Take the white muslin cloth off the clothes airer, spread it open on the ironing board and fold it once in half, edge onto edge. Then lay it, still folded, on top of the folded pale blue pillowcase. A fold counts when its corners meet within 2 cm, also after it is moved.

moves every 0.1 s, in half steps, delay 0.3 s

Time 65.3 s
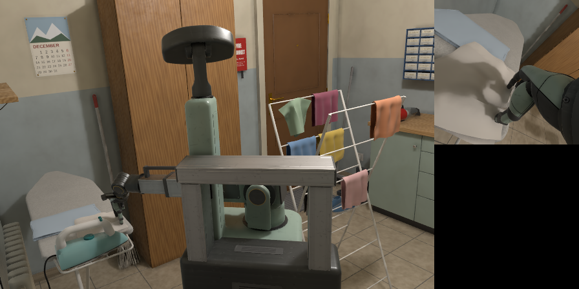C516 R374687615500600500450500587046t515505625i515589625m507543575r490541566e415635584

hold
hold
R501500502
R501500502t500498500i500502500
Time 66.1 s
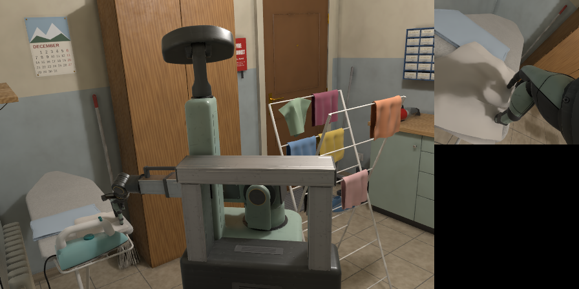C516 R374687615499600501450499587048t515503624i515590625m507543575r490541566e415635583

R499500503t500496500i500503500
Rt500496500
Rt500498500
R502500503t500500501
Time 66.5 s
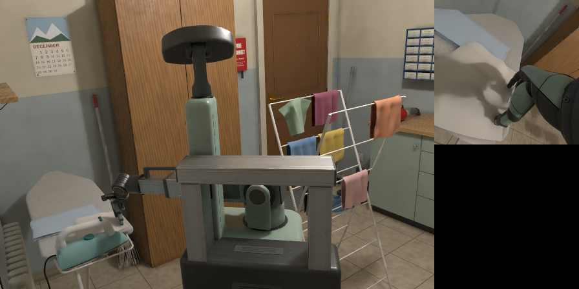C516 R374688615499600501450499587052t515500624i515592625m507543575r490541566e415635583

R502502503t500499501i500503500
R501502504t500500501i500502500
R499502503t500497500i500504500
R499502503t500496500i500504500
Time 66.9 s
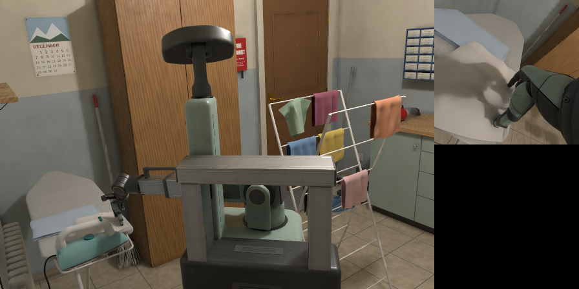C516 R374688615499600501450499587057t515497624i515594625m507543575r490541566e415636584

Rt501496499
R501502502t501497499
Rt501497499i501502499
R499502503t500498500
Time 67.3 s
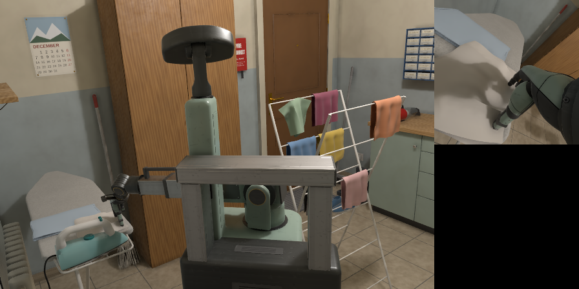C516 R374689615499600501450499587064t514493624i514600625m507543575r490541566e415636584

Rt500496499i501505498
R499502503i500506498
Ri500507497
R501502502i500507498
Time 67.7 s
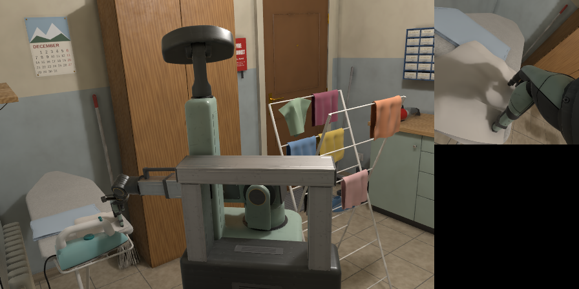C516 R374689615499600501450499587067t515490624i515599626m507543575r490541566e415637584

Ri500507498
Ri500507498
Ri500505498
R502500503i500501500
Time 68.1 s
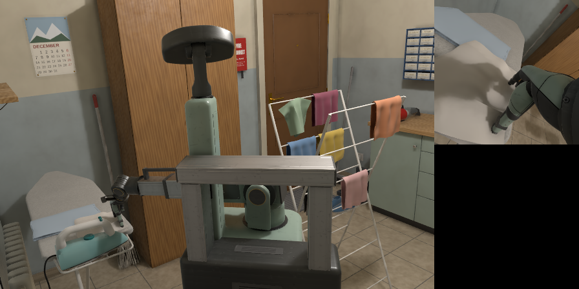C516 R373690615499600501450499587071t515488623i515603624m507543575r490541566e414637584

Rt501499500i500498501
hold
R503500501i500498501
Ri500498501
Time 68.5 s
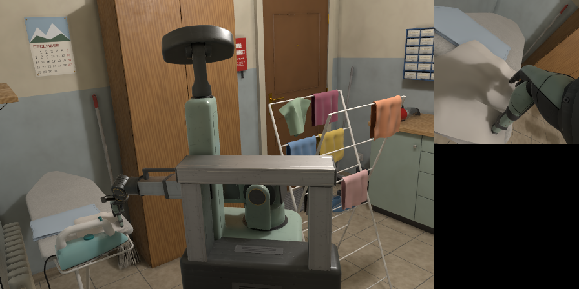C516 R373690615499600501450499587073t515488623i515608623m507543575r490541566e414637584

hold
R503500501
hold
Ri500498501
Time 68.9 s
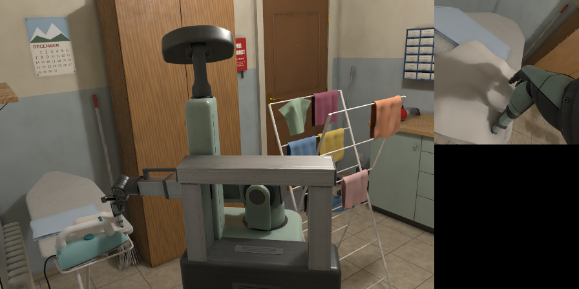C516 R373690616499600501450499587072t515488623i515607623m507543575r490541566e414637584

hold
hold
R503488501t500501500
R503476501t500509503i500491503m500500498r500500499
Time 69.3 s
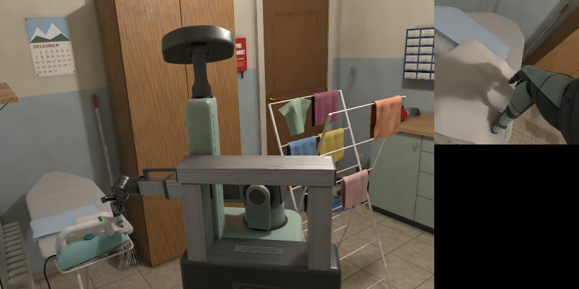C516 R373690616499600501450499587072t515488623i515606624m507543575r490541566e414637584

R503470501t500518504i500483504m500500497r500500497
R504470499t500527504i500475504m500500497
R504476499499500498500i500481502m500500497r500500497
R506480498t500490498i500515497m499500502r500500502
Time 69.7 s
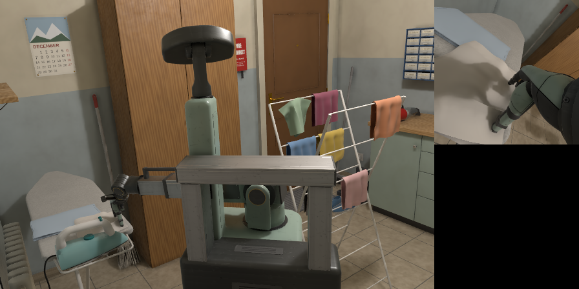C516 R373688615499600501450499587064t515492624i515599626m507543574r490541566e414636584

R506484498t500485497i500520496
R508486497t500505497i499501497m500500502
R508486497t500511498i500490498m500500501
R509488499t500497499i500503499
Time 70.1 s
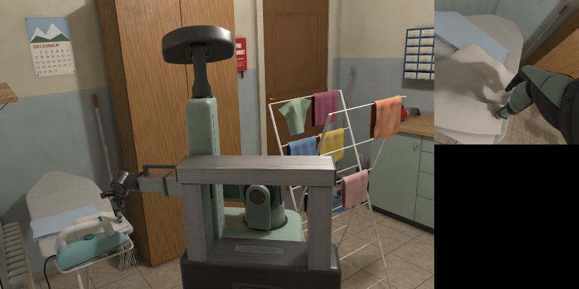C516 R374685615500600500450500587045t515506627i515587628m506543572r490541564e415633584

R509490499t500492499i500506499
R509492499t500497500i500501500
R508492497t500502500i500497500
R508492497t500502500i500499500
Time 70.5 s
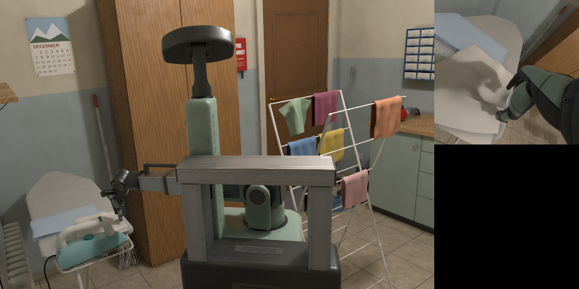C516 R375683614500600500450500587045t515506625i515589626m506543574r490541566e415631584

R508494497t500503500i500498500
R508494497t500504500i500496500
R508496497t500501500i500499500
R506496498t500502500i500498500
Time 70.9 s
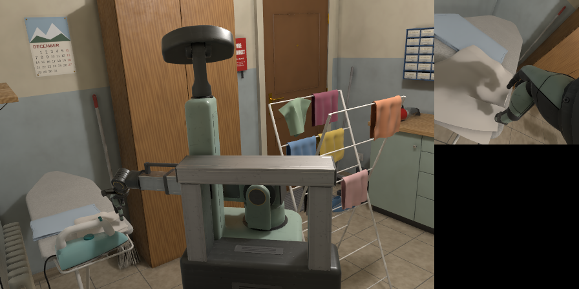C516 R376682614500600500450500587045t515506624i515588626m506543574r490541566e416631583

R506496498t500504500i500496500
hold
R506498498t500504500i500496500
Rt500503500i500495500
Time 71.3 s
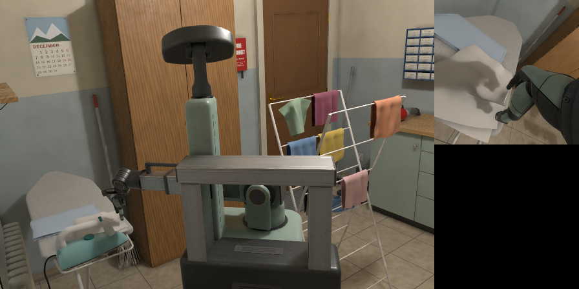C516 R376682613500600500450500587041t515509624i515585626m506543574r490541566e417630583

R506500498t500503500i500495500
R504502499t500505500i500495500
R504502499t500504500i500495500
R504504499t500505500i500495500
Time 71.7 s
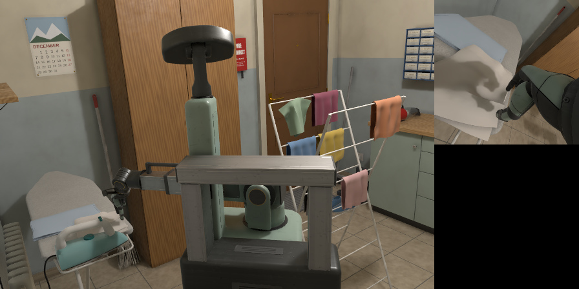C516 R377682613500600500450500587033t515513624i515579626m506543574r490541566e418630582

R506504501t500504500i500494500
R504508499t500504500i500494500
R504514499t500504500
R504522499t500505500i500496500
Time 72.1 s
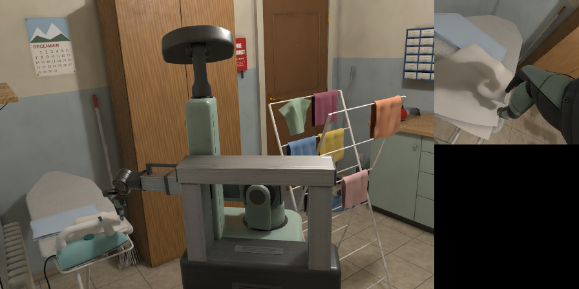C516 R377682613500600500450500587025t515518625i515573626m506543574r490541566e418631582

R503528501t500505500
R503532501t500502499i500497499
R501524502t500507498i501491498m500500499r500500499
Rt499502500i499500500m500500501r500499500
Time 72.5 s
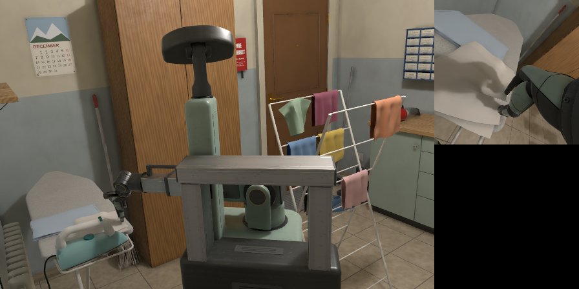C516 R378685612500600500450500587017t515523625i515568626m506543574r490541566e418633582

Rt500503500i500497500m500501500
Rt501509499i501492498m500500498r500500498
Rt501512497i502487496m500500497r500500497
Rt501507498i501493498m500500497r500500497
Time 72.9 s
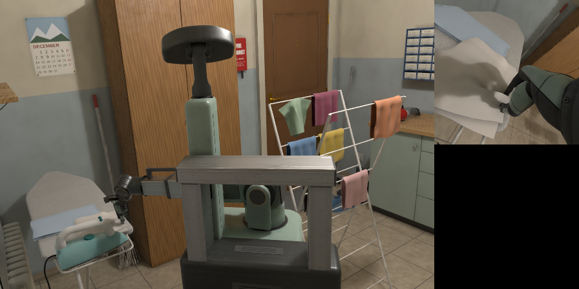C516 R378689612500600500450500587010t515528624i516564625m506543574r490540566e418636582

Rt500502500i500499500m500500497r500500497
Rt499499500i499502501m500500497r500500497
Rt499498501i499503501m500500497
Rr500501499
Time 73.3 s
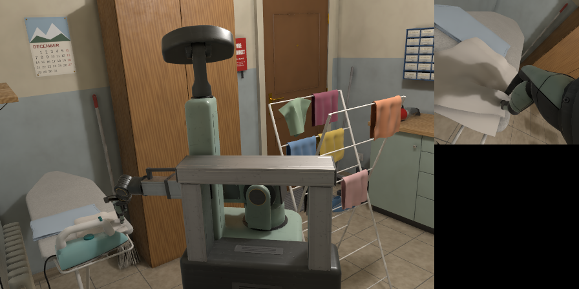C516 R378689612500600500450500587000t516535623i517555623m506543571r490540563e418636582

Rt500498501m500501500r500501500
Ri500502501m500500502r500501502
R503500501t500499500
R503504501m500499502r500500502
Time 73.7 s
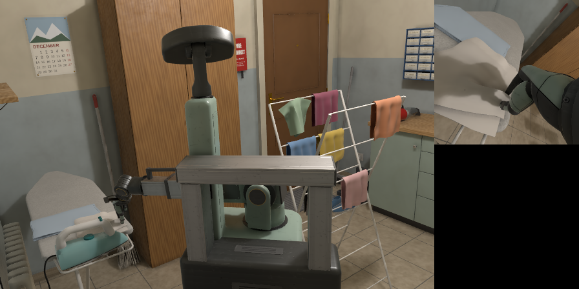C516 R378689612500600500450500587003t515533623i516558624m506544568r490541560e418636582

R503506501m500500502r500499502
R504506502m500500502
Rt500498501
R504500502m500500501r500500501
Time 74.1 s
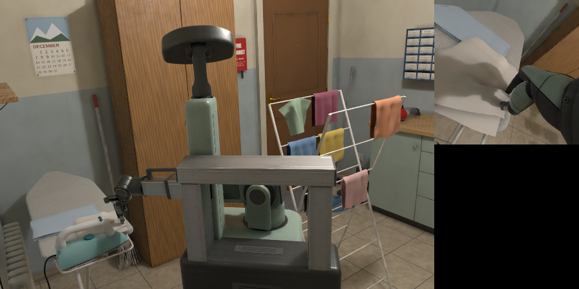C516 R378689612500600500450500587004t515532623i516559625m506543570r490541562e418636582

Ri499502501m500500501
R503498501t500495501i499506501m500500502r500500502
Rt500492501i499509501m500500502
Ri499509500m500500502r500500502
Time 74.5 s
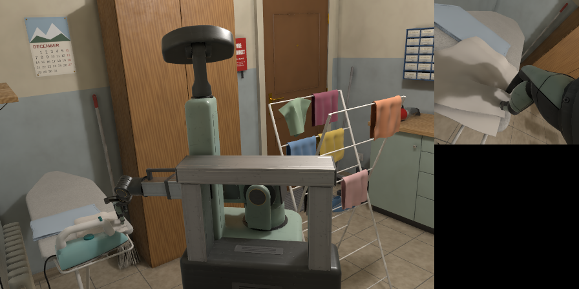C516 R378690612500600500450500587004t516532624i516559625m506543572r490540564e418637582

Rt499492500i499509500
Rt499493500i499507500
Rt499493500i499506500
hold
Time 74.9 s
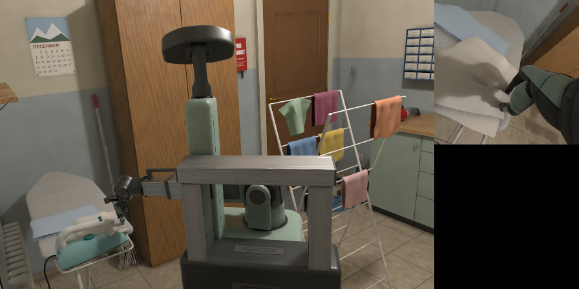C516 R378690612500600500450500587012t515528624i515566625m506543574r490540566e418637582

Rt500493500i500506500
R503500501
Rt501491500i500508500
R502500499
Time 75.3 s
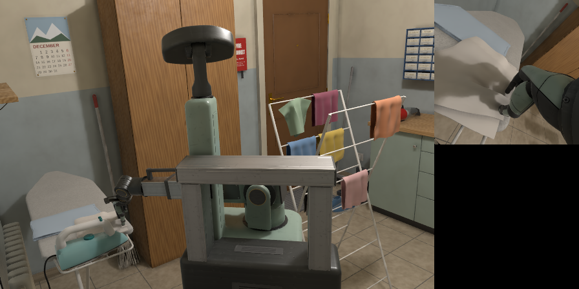C516 R378690612500600500450500587020t515523624i515571625m506543574r490540566e418637582

R502500499t501491500i500508500
Rt501493501
R502502499t501491500i500508500
Ri500506501
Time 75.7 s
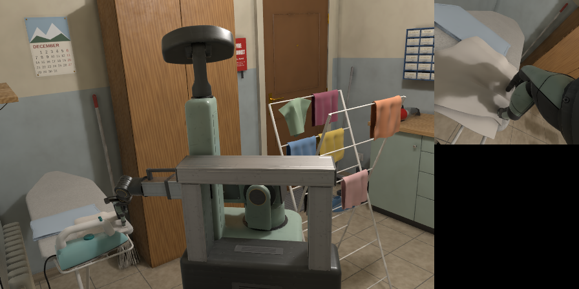C516 R378690612500600500450500587030t515516624i515578625m506543574r490540566e419637581

R503500498t500491500i500508501
Rt501493500i500506500
Rt501491500i500509499
R503502501t501493500i500508499
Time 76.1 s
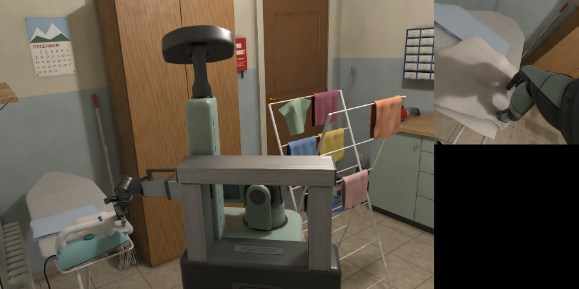C516 R378690612500600500450500587038t515510624i515583625m506543574r490540566e418637581

R503502501t501491499i501510499
Rt500494500
R502500499t500492499i500510499
R502500499t500494500
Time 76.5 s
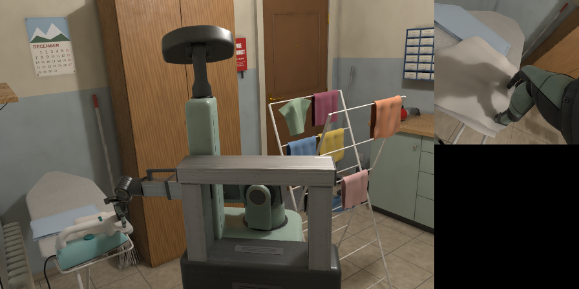C516 R378690611500600500450500587048t515503624i515588625m506543574r490540566e419637581

Rt500496500
R503502501i500505500
Rt500509501i500492501m500500499r500500499
Rt500518501i501481501m500500497r500500497
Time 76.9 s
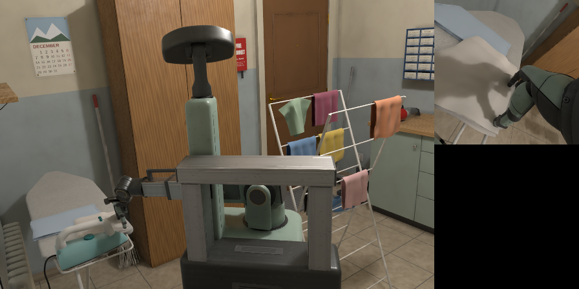C516 R378690611500600500450500587057t515497624i515595625m506543574r490540566e419637581

Rt501526500i502472500
Rt501523499m500500497r500500497
Ri501484498m500500497r500500497
Rt500513498i500488498m500500497
